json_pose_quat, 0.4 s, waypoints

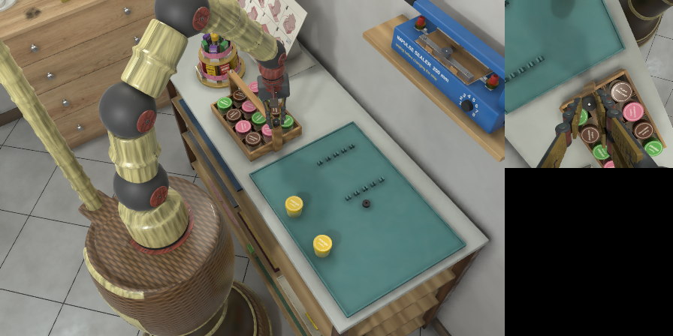R 543 -15 982, 1 -1 -100, -64 77 -1, 22. Base. Camera -272 -652 2199, 42 40 -82, 60 -80 -8
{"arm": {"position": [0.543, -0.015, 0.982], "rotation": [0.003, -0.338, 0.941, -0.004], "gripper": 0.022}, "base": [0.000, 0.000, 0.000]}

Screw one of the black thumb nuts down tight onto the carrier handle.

{"arm": {"position": [0.543, -0.014, 0.982], "rotation": [0.002, 0.114, 0.994, -0.001], "gripper": 0.000}}
